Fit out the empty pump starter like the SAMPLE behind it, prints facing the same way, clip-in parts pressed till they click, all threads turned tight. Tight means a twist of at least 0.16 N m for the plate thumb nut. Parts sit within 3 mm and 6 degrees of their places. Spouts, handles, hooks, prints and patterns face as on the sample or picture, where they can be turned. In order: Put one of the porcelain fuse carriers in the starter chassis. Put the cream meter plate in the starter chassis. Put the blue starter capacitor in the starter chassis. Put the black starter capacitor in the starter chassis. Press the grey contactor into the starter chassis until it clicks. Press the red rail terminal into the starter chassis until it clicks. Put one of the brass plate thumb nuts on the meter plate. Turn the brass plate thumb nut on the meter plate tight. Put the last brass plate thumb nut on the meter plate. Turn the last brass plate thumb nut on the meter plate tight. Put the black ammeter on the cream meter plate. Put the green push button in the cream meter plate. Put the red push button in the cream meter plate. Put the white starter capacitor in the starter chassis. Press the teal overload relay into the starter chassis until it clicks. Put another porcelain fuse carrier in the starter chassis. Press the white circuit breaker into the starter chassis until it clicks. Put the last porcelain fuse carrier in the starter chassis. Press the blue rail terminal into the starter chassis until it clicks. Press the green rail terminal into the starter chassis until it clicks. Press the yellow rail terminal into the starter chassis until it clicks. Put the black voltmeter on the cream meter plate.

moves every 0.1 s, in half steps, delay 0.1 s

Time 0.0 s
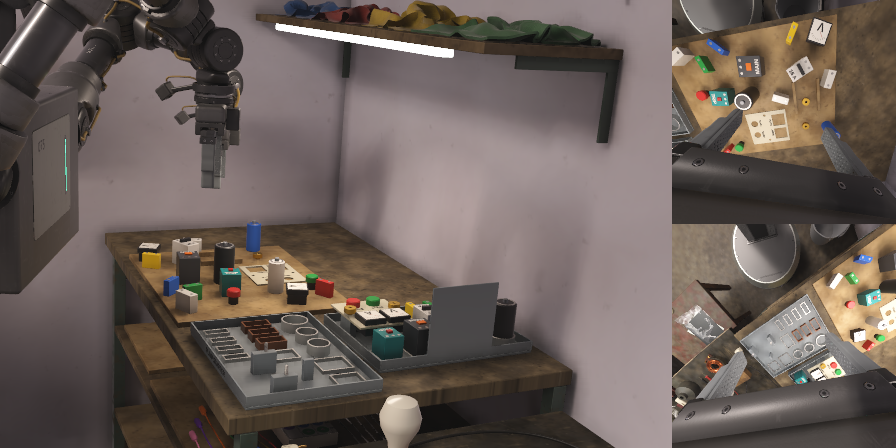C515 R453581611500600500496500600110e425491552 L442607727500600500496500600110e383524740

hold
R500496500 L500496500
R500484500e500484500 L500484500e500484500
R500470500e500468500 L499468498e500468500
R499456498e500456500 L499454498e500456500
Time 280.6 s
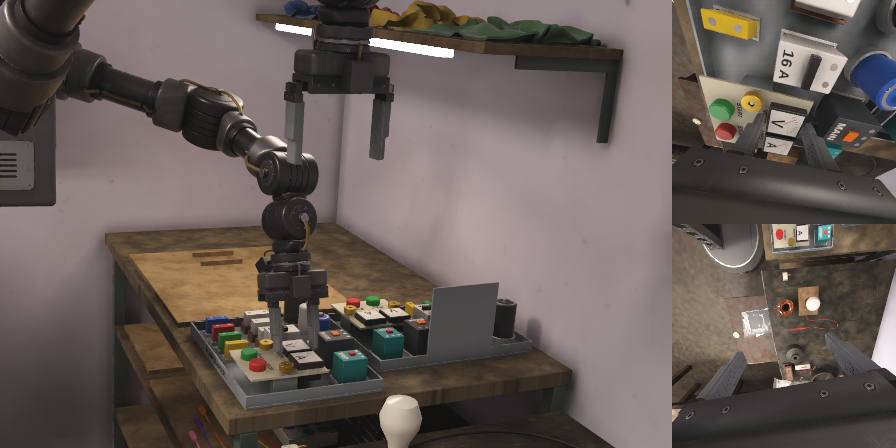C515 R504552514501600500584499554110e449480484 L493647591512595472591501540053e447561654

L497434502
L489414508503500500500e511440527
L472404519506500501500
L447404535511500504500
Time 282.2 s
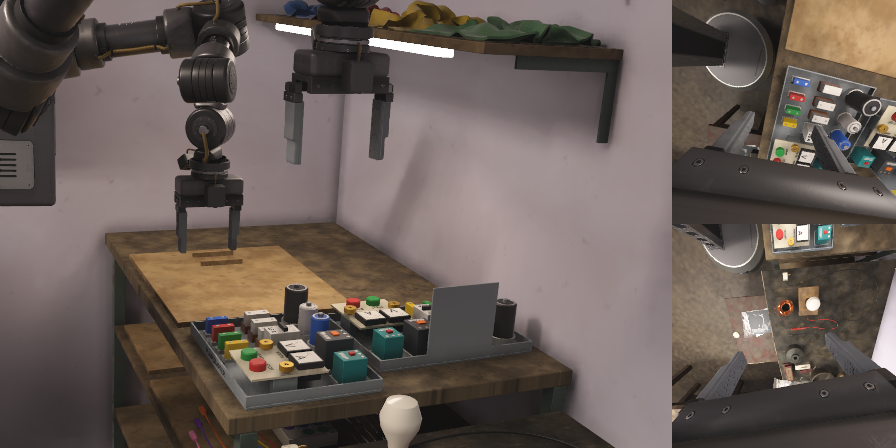C515 R504552514501600500584499554110e449480484 L451615618500600500591500541080e447520674

hold
hold
hold
hold
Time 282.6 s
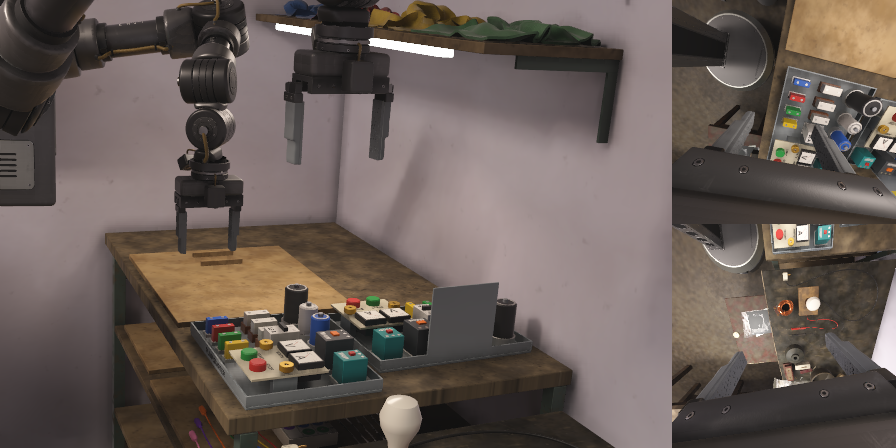C515 R504552514501600500584499554110e449480484 L451615619500600500591500541080e447521674

hold
hold
hold
hold
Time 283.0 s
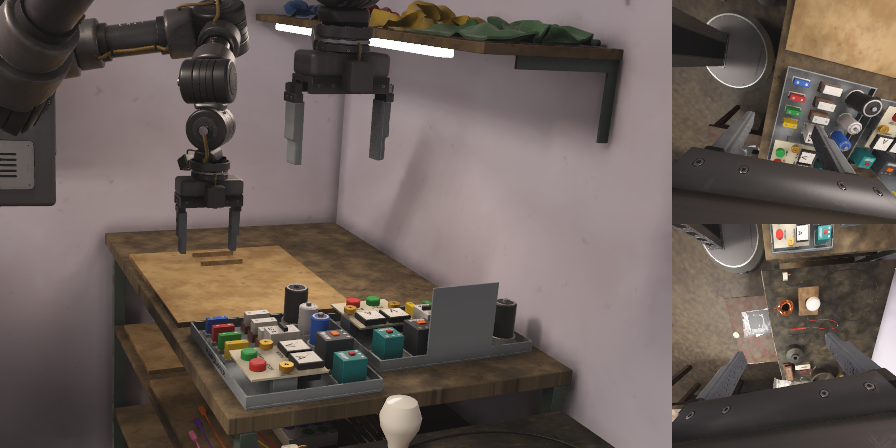C515 R504552514501600500584499554110e449480484 L451615618500600500591500541080e447521674

done
